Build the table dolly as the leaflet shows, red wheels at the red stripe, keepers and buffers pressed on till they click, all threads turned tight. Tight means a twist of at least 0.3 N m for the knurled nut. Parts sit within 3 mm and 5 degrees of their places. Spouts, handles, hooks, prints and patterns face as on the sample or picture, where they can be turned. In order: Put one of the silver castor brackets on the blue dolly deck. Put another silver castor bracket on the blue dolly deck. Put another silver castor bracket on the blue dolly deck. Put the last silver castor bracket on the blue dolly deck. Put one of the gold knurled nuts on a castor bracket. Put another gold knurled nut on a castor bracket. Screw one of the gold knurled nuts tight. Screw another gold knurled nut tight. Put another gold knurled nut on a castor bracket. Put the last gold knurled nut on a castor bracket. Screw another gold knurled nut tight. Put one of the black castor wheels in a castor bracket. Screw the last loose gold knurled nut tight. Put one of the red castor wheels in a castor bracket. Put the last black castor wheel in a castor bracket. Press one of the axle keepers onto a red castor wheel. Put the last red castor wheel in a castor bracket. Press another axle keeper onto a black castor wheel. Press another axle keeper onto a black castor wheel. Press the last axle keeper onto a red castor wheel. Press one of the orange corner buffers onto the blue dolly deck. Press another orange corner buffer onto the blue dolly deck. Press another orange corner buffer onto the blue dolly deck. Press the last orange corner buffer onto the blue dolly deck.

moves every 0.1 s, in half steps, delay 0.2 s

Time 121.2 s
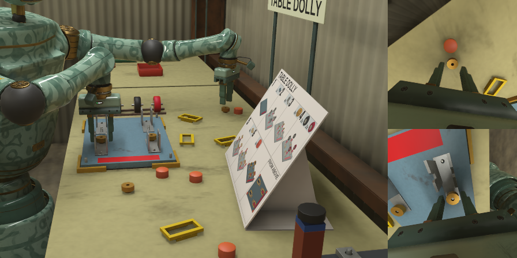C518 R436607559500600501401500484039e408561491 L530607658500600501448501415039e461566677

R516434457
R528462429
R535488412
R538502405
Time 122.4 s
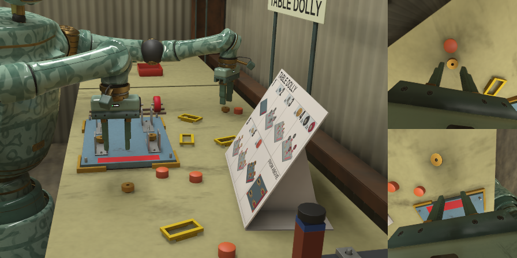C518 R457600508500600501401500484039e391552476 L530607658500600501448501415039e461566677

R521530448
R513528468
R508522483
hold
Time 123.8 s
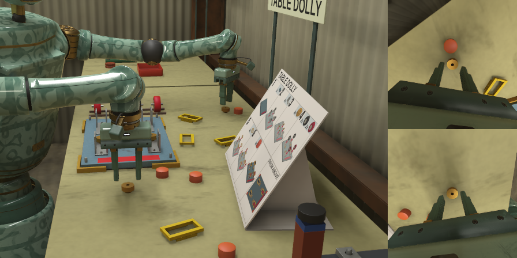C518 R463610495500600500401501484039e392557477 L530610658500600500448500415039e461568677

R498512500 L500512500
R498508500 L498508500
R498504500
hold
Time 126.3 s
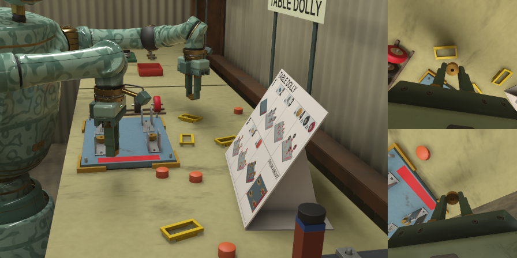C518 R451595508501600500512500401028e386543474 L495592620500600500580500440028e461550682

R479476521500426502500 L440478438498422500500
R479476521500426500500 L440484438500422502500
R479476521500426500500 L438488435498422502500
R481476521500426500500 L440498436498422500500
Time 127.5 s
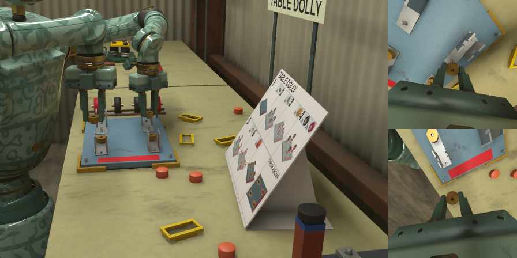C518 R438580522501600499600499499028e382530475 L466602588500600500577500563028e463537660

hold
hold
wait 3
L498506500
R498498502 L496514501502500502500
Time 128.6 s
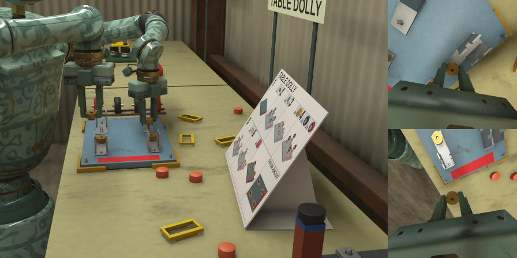C518 R438580523500600499600500499028e382530475 L466605589499600501578500563028e464539659

L498508500
L498506500
hold
hold
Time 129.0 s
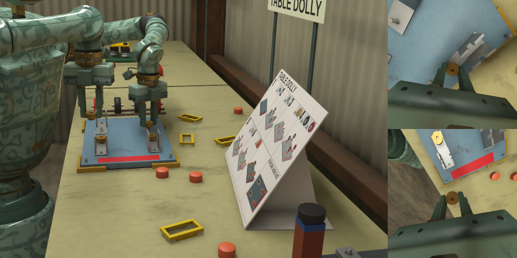C518 R438580523500600499600500499028e382530475 L466607589500600501578500563028e464540659

L498502500500514500500
L498502500500534500500
L498502500500568500500
L498502500500598500500
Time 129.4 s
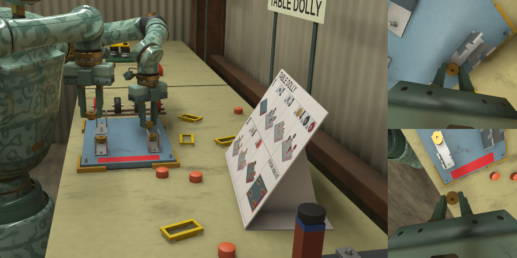C518 R438580523500600499600500499028e382530475 L466607589500600501585500553028e464541659

L498502500500610500500
L500502500500614500500
L500502500500616500500
L500502500500614500500
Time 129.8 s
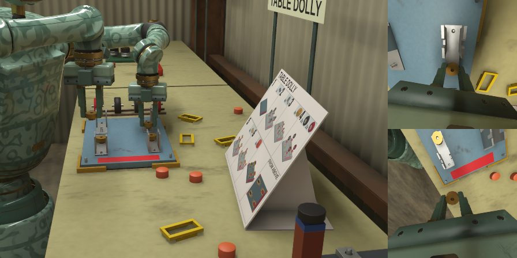C518 R438580523500600499600500499028e382530475 L466607589500600501597500477028e465549660

L500502500500614500500e500546502
L500502500500614500500
L500502500500614500500
L500502500500614500500
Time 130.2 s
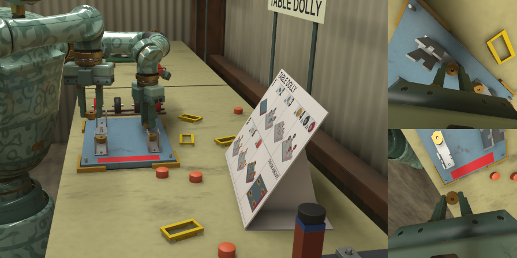C518 R438580523500600500600500499028e382530475 L466608589501600500535500406028e465557660

L500502500500614500500
L500502500500614500500e497544494
L500502500500614500500
L500502500500614500500
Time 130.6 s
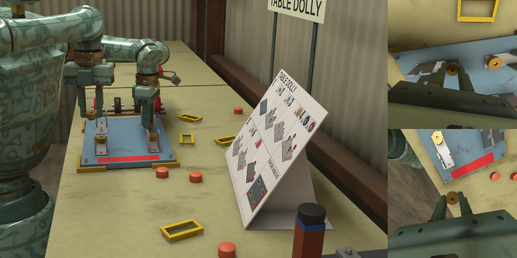C518 R438580523500600499600500499028e382530475 L466608589501600500452500412028e465565659

R498498500 L500502500500614500500
L500502500500614500500e490542487
L500502500500614500500e493530491
L500502500500614500500e497512496
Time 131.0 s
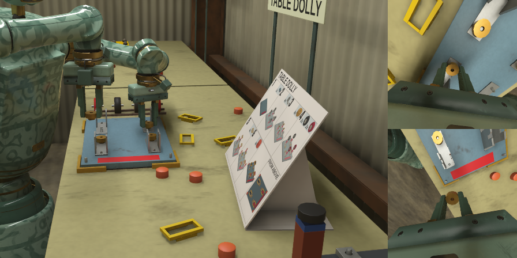C518 R438580523500600500600500499028e382530475 L466608589500600500402500480028e463574657

L498502500500614500500
L498502500500614500500
L498502500500614500500
L498502500500606500500
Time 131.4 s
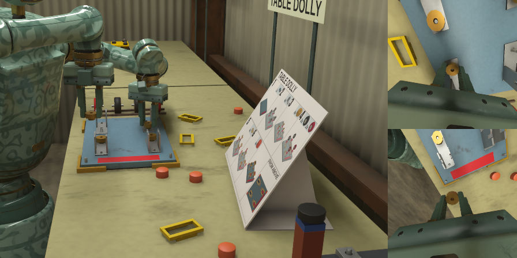C518 R438580523500600500600500499028e382530475 L466608589500600500421500561028e462578656

L500502498500568500500e490526487
hold
hold
hold
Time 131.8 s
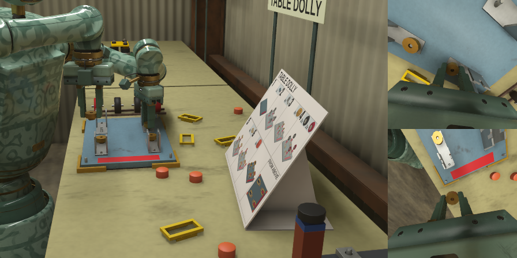C518 R438580523500600499600500499028e382530475 L466608589500600500451500587028e461582654

L500502500500502500510
hold
hold
hold
L498498500500474500500
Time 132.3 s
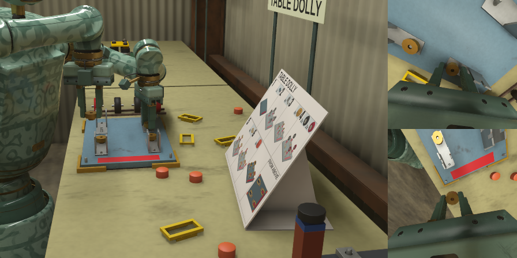C518 R438580523500600500600500499028e382530475 L466608589500600500452499588038e461582653

L498498500500428500500
L498498500500400500500
L500498502500390498500e508472513
L500498500500390498500
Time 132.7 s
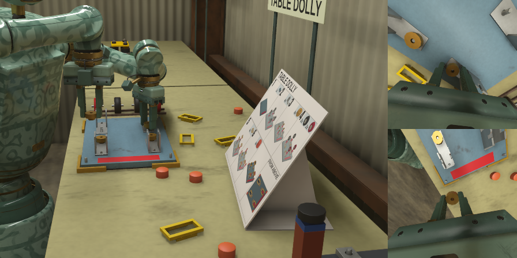C518 R438580523500600499600500499028e382530475 L466608588500600500418499557038e462578655

L498498500498390500500
L500498502498390500500
L500498502500390500500
L498498500500390500500e505468507
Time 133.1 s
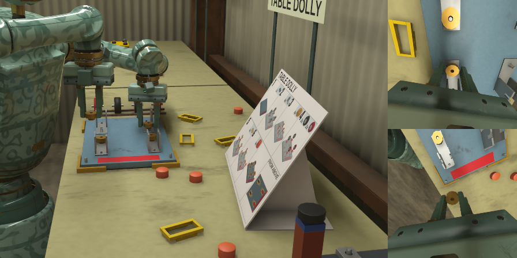C518 R438580523500600499600500499028e382530475 L466608589501600500401500486038e464571658

L498498500500390500500
L498498500500390500500
L500498502500388500500
L500498502500390500500
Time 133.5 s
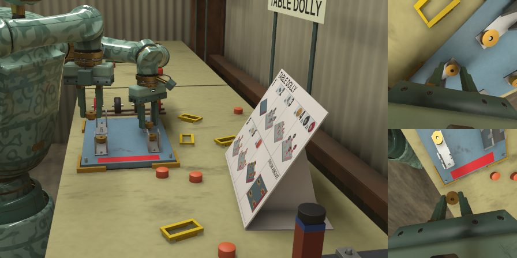C518 R438580523500600499600500499028e382530475 L466608589501600500455501411038e465562659

L498498500500390500500
L498498500500390500500
L498498500500390500500e500472502
L498498502500390500500
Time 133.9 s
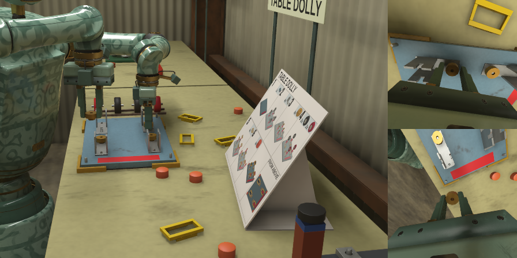C518 R438580523500600499600500499028e382530475 L466608589501600501537500407038e465554660

L498500500500390500500
L500498500500388500500
L500498500500390500500
L498498500500390500500
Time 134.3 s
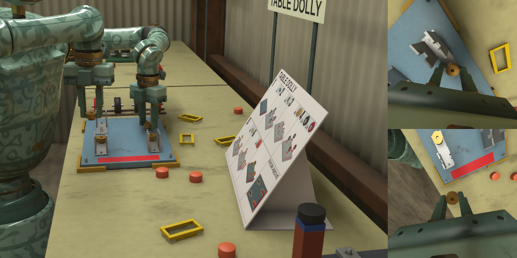C518 R438580523500600499600500499028e382530475 L466608589500600501590500457038e465547660

L498498500500390500500
L498498500500390500500
L498498500500390500500
L498498500500390500500
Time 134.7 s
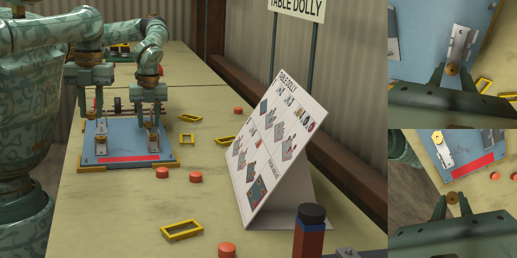C518 R438580523500600499600500499028e382530475 L466608588500600501592500539038e464539658

L500498500500390500500
L500498500500388500500
L498498500500388500500
L498498500500390498500
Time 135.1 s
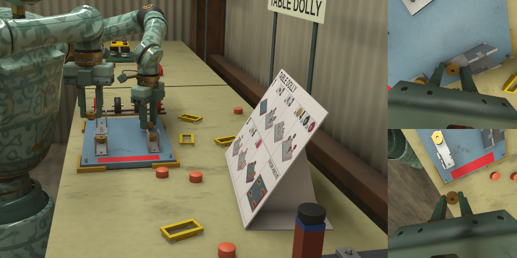C518 R438580523500600499600500499028e382530475 L466608588499600500531500595038e462531656

L498500500500390498500
L500498500498390500500
L500498502498390500500
L500498502500414500500
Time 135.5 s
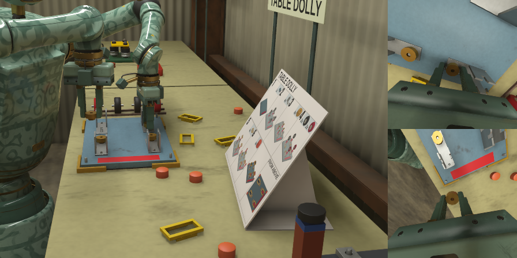C518 R438580523500600499600500499028e382530475 L466608588500600500449500586038e458522653

L498498500500462500500
L498498500500492500500
L500500500500500500500
hold
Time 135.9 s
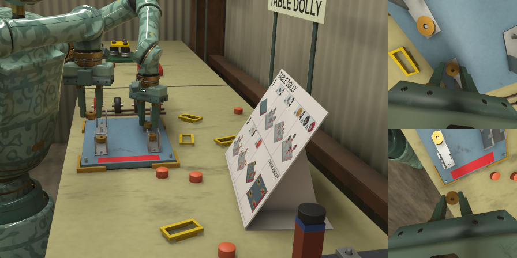C518 R438580523500600499600500499028e382530475 L466608588500600499414500551038e456518651

L498498500
hold
hold
hold
L498498500
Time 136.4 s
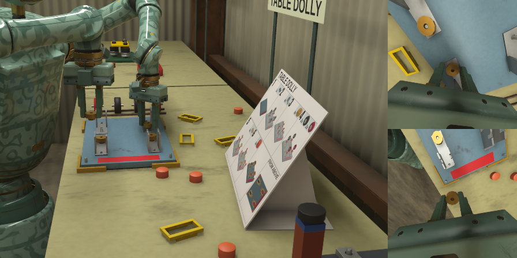C518 R438580523500600499600500499028e382530475 L466608588500600499414500551038e456518651

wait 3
L500500502500514500462
L500502502500534500500
L498502500500568500500
L500502500500598500500
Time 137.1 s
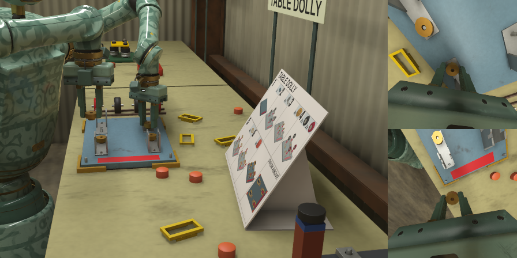C518 R438580523500600499600500499028e382530475 L466608588499600499421500562029e457519652

L500502500500612500500
L498502500500614500500
L498502500500614500500
L498502500500612500500
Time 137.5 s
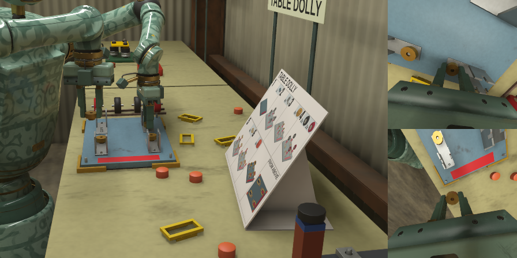C518 R438580523500600500600500499028e382530475 L466608588499600500489500599029e461528656

L498502500500614500500
L498502500500616500500
L498502500500614500500
L498502500500614500500
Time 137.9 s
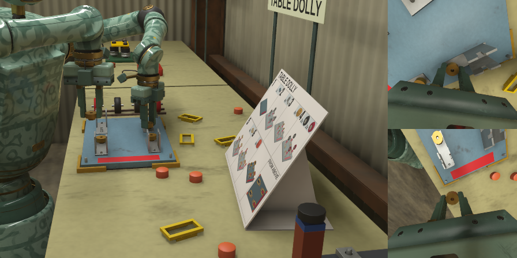C518 R438580523500600500600500499028e382530475 L466608589500600500569500573029e463537658

L498502500500614500500
L498502500500614500500
L498502500500614500500
L498502500500614500500
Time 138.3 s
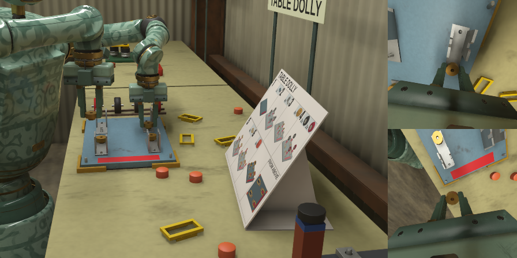C518 R438580523500600500600500499028e382530475 L466608589500600501599500484029e465545659

L500502500500614500500
L500502500500614500500
L500502500500614500500
L500502500500614500500
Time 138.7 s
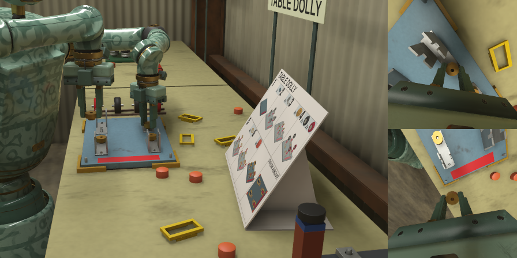C518 R438580523500600499600500499028e382530475 L466608589501600500552500415029e465553660

L500502500500614500500
L500502500500614500500
L500502500500614500500
L500502500500614500500
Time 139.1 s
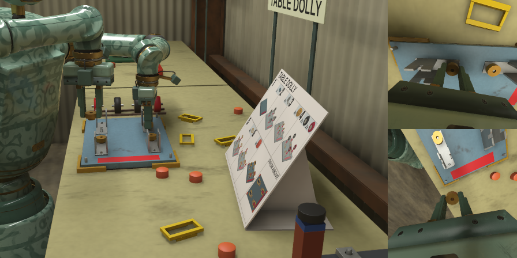C518 R438580523500600500600500499028e382530475 L466608589501600500468500405029e465560660

L500502500500614500500
L498502500500614500500
L498502500500614500500e493546491
L498502500500616500500
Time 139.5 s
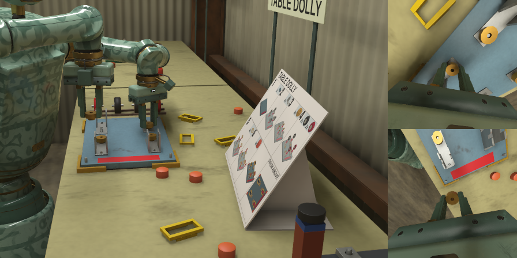C518 R438580523500600500600500499028e382530475 L466608589501600500412500452029e464568659

L498502500500614500500
L498502500500614500500
L498502500500614500500
L498502500500606500500e487538484
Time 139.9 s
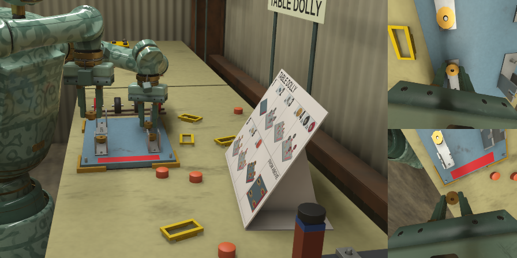C518 R438580523500600500600500499028e382530475 L466608589500600500407500537029e463576657

L498502500500568500500
hold
hold
hold
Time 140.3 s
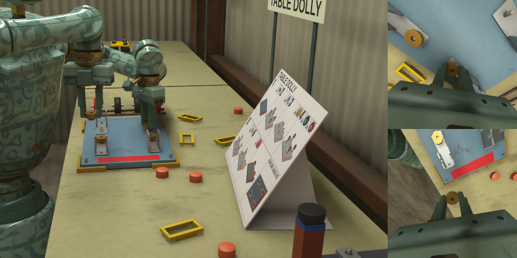C518 R438580523500600499600500499028e382530475 L466608589500600500437500577029e461581655

L498502500500500500510
hold
hold
hold
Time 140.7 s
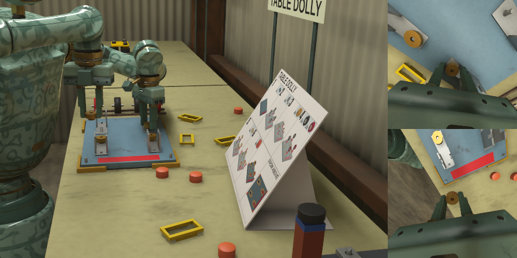C518 R438580523500600499600500499028e382530475 L466609589500600500437500577039e461581655

L500498500500474500500
L500498500500428500500
L500498500500394500500
L498498500500386500500
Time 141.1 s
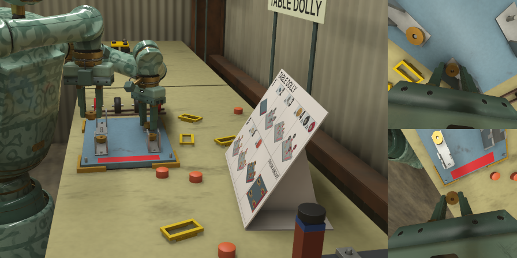C518 R438580523500600499600500499028e382530475 L466609589500600500413500550039e462579655

L500498500500386498500e508468511
L500498500500384498500
L498498502498384500500
L498498502498386500500
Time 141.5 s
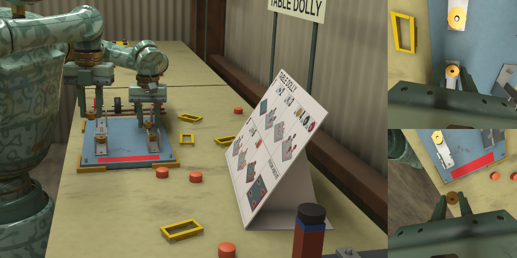C518 R438580523500600499600500499028e382530475 L466609588501600500403501474039e464570658

L498498500500384500500
L500498500500386500500e505468503
L500498500500386500500
L500500502500384500500
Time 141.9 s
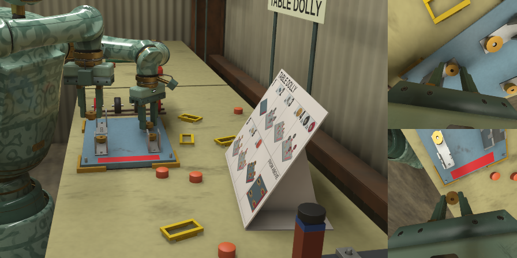C518 R438580523500600499600500499028e382530475 L466609589501600500469500405039e465562660

L498498502500384500500
L498498500500386500500
L498498500500386500500
L498498500500384500500
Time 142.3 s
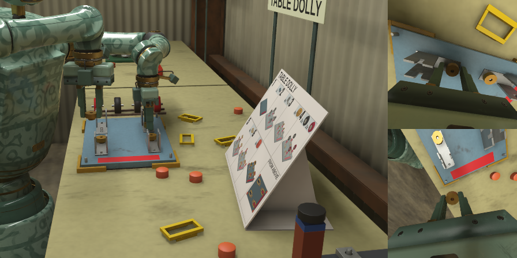C518 R438580523500600499600500499028e382530475 L466609589501600501554500416039e465554660

L498498500500386500500
L498498500500386500500
L498498500500384500500
L498498500500384500500
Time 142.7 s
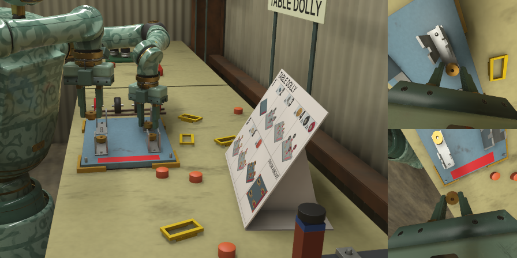C518 R438580523500600499600500499028e382530475 L466608589500600501597500477039e465545659

L498498500500386498500e495474495
L498498500500386498500
L498500500498384500500
L500498500498384500500
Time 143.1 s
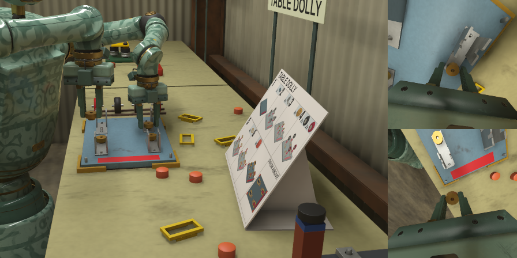C518 R438580523500600499600500499028e382530475 L466608588500600501572499569039e464538658

L500498500500384500500
L500498500500384500500
L500498500500412500500
L498498502500460500500
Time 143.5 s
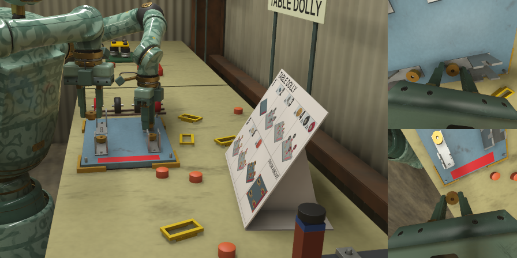C518 R438580523500600499600500499028e382530475 L466608588500600500502500600039e461530656

hold
L500498500498500500500
L500498500
hold
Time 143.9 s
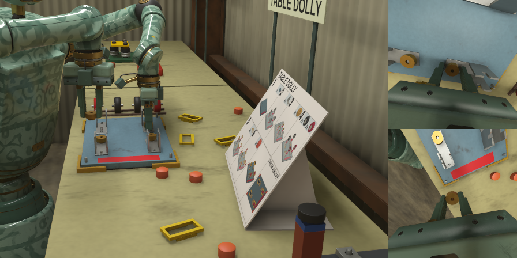C518 R438580523500600499600500499028e382530475 L466608588499600500484500599039e461528656

L498500500500508500461
L498500500502522500500
L498498500500550500500
L498498500500584500500
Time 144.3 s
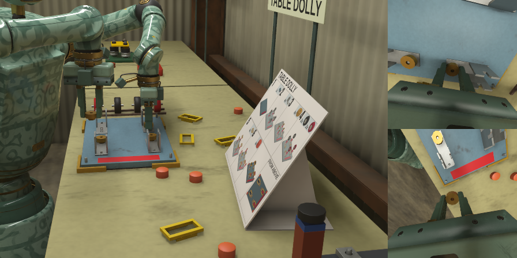C518 R438580523500600499600500499028e382530475 L466608588499600500492500600029e461529656

L498500500500606500500
L498500500500612500500
L498500500500612500500
L498500500500612500500
